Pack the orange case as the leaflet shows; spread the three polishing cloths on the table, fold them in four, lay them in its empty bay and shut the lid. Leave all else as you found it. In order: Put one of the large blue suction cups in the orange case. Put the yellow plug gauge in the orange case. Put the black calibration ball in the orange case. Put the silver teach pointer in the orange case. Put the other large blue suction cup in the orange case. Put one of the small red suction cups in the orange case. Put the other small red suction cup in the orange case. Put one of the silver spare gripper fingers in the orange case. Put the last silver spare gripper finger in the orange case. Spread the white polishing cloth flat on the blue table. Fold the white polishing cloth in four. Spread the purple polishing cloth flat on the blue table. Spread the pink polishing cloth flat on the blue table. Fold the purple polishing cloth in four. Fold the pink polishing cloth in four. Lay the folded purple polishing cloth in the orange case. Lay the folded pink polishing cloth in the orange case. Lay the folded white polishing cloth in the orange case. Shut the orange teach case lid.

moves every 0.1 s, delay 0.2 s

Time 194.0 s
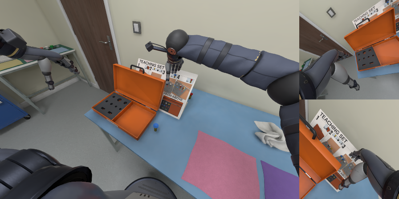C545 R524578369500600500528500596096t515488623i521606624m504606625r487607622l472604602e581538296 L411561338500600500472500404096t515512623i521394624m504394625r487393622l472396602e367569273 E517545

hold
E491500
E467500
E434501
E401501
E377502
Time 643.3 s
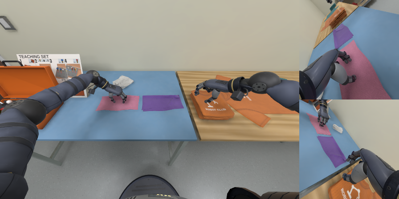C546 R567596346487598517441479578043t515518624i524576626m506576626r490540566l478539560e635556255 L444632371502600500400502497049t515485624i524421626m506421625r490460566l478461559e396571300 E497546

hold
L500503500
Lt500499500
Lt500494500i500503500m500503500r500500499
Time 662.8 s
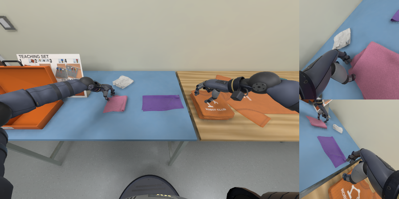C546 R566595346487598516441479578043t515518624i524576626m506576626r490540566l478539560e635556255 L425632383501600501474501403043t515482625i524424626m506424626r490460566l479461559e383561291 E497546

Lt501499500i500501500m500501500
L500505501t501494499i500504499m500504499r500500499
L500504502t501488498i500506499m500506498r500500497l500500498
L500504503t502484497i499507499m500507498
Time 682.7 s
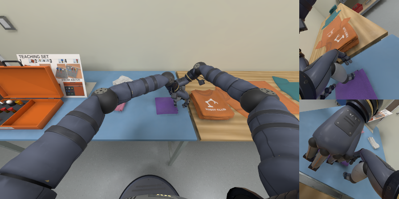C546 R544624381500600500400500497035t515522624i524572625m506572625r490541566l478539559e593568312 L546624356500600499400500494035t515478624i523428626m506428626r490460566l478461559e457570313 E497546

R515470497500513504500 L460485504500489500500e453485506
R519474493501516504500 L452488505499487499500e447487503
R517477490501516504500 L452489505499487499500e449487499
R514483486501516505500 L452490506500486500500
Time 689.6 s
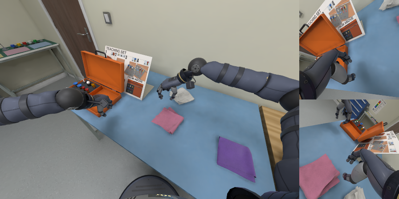C546 R522604353500600500404500529039t515520624i524574625m506574625r490541566l478540559e609554301 L440611334500600500485500401039t515480624i524426626m506426626r490460566l478461559e367552268 E497546

L502501502499500500500 B503500443
R502500500 B504500434
L501499499 B504500428
R501500499500501500500 L501499500 B504500424
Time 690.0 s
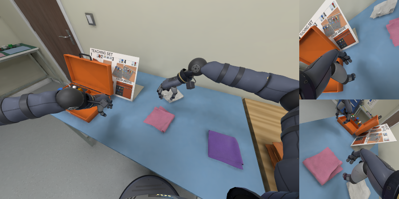C546 R522604353500600500404500529039t515520624i524574625m506574625r490541566l478540559e609554301 L440611334500600500485500401039t515480624i524426626m506426626r490460566l478461559e367552268 E497546

B505500424
B505500426
B504500431
B503500439
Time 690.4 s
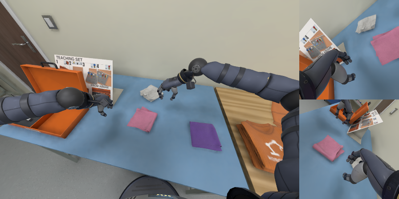C546 R522604353500600500404500530039t515520624i524574625m506574625r490541566l478540559e609554301 L440611335500600500485500401039t515480624i524426626m506426626r490460566l478461559e367552269 E497546

B503500449
R499499500 L499500499 B503500461
B502500475
R498500500 B501500489
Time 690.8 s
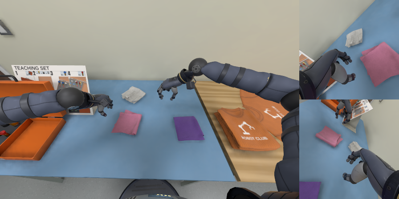C546 R522604353500600500404500530039t515520624i524574625m506574625r490541566l478540559e609554301 L440611335500600500485500401039t515480624i524426626m506426626r490460566l478461559e367552269 E497546

R497499499500499500500 L498500499
R498499499
hold
hold
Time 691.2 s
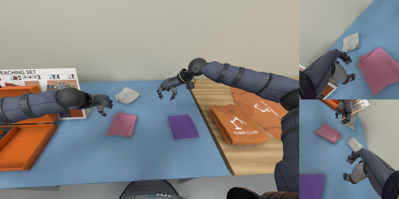C546 R521604353500600500404500529039t515520624i524574625m506574625r490541566l478540559e609554301 L440611335500600500485500401039t515480624i524426626m506426626r490460566l478461559e367552269 E497546

R495502500500499500500t500498500i500502500m500502500 L501504502500499498500
R488505499500497500500t500496500i500504500m500504500 L501508504499499497500
R479509499500495500500t500495500i500505500m500505500 L501510505499498496500
R472513499500494500500 L501510505499498496500
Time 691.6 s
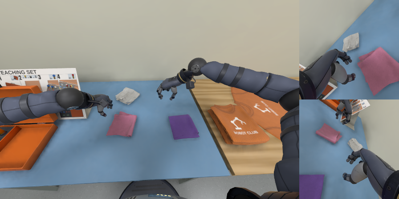C546 R521604353500600500404500528040t515519624i524574625m506574625r490541566l478540559e608554302 L440612335501600500485500401039t515480624i524426626m506426626r490460566l478461559e367552268 E497546

R465516498500493500500t500493500i500506500m500506500 L502510505499498496500
R460518498500491500500t500496500i500503500m500503500e470507520 L502509505499498496500
R458519498500490500500t500491500i500509500m500509500 L501509505499499496500
R457519498500490500500t500497500i500503500m500503500 L501509505499499496500
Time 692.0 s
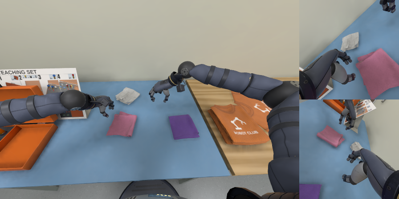C546 R509609352500600500402500520051t515514624i524580625m506580625r490541566l478540559e600557308 L441616337507600498488499401039t515480624i524426626m506426626r490460566l478461559e368554269 E497546

R458519497500491500500t500490500i500510500m500510500 L502510505499498496500
R459519498501491500500t500497500i500503500m500503500 L502510504499498496500
R463517498501492500500t500490500i500510500m500510500e465510511 L502509504499498496500
R468514498501493500500t501497500i500503500m500503500e468507509 L501510504499498496500
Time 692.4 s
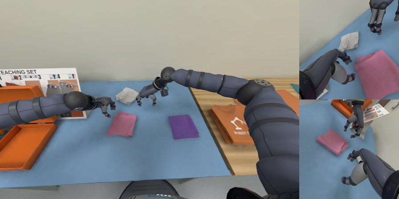C546 R491617351501600499400501505066t515506624i524587625m507587625r490541566l478540559e585562316 L442620339512599497490498401039t515480624i524426626m506426626r490460566l478461559e368556270 E497546

R476511498500494500500t501493500i500507500m500507500e475505506 L502510505499498496500
R482509499500496500500e482507503 L502510504499499496500
R486510498t500496500e488507501 L504511503
R487514496e488509501 L504513501
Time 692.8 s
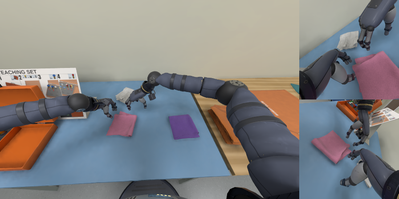C546 R478624350501600500400501494081t515499624i524595626m507595625r490541566l478540559e571566320 L443624341518598495493497400039t515480624i524426626m506426626r490460566l478461559e369558271 E497546

R490514497e492507500 L502512500500499500500
R492511499 L501510500
R495508500 L500508500
R497505499 L500505500
